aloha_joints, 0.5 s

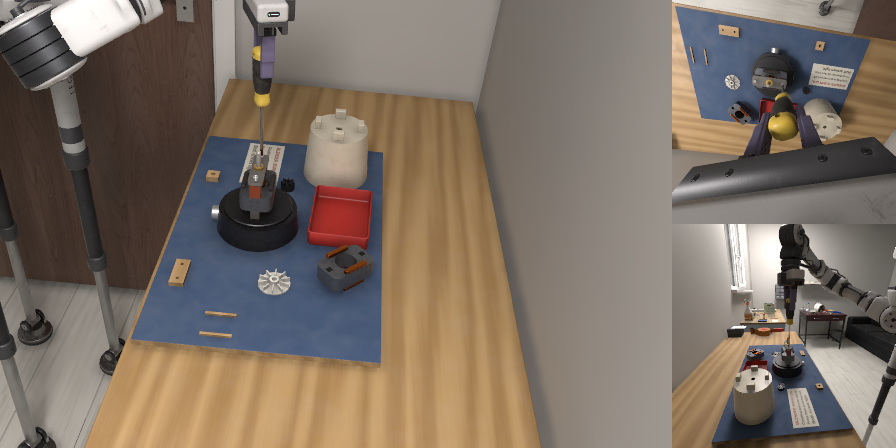R joints 52 110 -64 108 -62 107 25, 642 53 316, 0 0 -100, -65 76 0, 32. Torso joints 601. Base. Camera 1122 -901 827, -26 75 -61, 92 38 8
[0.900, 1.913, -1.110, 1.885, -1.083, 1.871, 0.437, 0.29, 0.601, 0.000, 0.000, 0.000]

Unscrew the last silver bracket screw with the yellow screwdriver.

[0.902, 1.900, -1.102, 1.895, -1.091, 1.880, -0.747, 0.00, 0.601, 0.000, 0.000, 0.000]
